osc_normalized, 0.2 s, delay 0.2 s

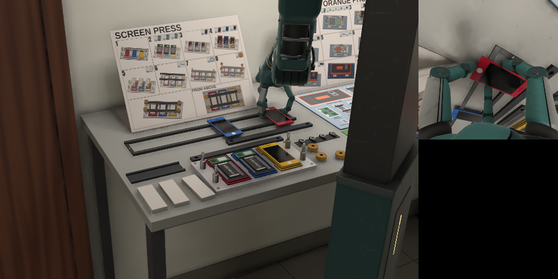R 327 -435 877, 0 -1 -100, -83 56 0, 57, tips 0 -34 151, 34 20 152, -33 19 152. Base. Camera -327 1005 1596, 46 -76 -46, -85 -52 1

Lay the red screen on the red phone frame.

[0.000, -0.001, 0.107, 0.000, 0.000, 0.000, 0.43, 0.000, 0.000, 0.000, 0.000, 0.000, 0.000, 0.000, 0.000, 0.000, 0.000, 0.000, 0.000]
